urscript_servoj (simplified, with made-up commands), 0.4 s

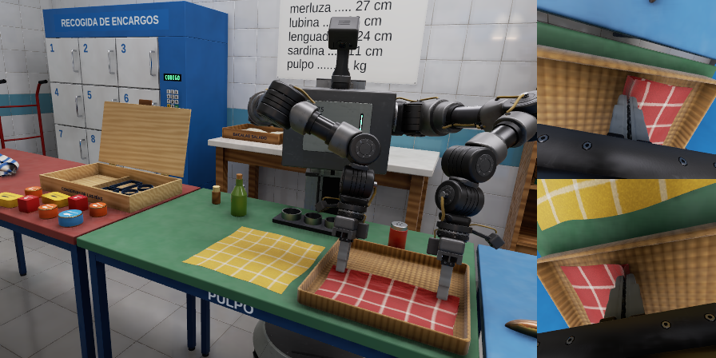R joints 100 -14 -116 79 -70 -3 110, 552 44 31, 30 -9 -95, -91 27 -31, 2. L joints 102 34 -122 96 -51 -6 45, 614 259 30, 30 -9 -95, 91 -27 31, 2. Torso joints 663. Base. Camera 1391 7 466, -95 -17 -26, -19 98 4
right: servoj([1.7411, -0.2415, -2.0289, 1.3788, -1.2158, -0.0438, 1.9174])
right: rq_move(250)
left: servoj([1.7807, 0.5884, -2.1312, 1.6741, -0.8899, -0.0962, 0.7847])
left: rq_move(250)
set_torso([0.663])
set_base([0.000, 0.000, 0.0000])

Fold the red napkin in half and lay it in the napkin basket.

right: servoj([1.7380, -0.2431, -2.0290, 1.3835, -1.2172, -0.0485, 1.9234])
right: rq_move(207)
left: servoj([1.7772, 0.5932, -2.1323, 1.6819, -0.8875, -0.1031, 0.7860])
left: rq_move(207)
set_base([0.000, 0.000, 0.0002])
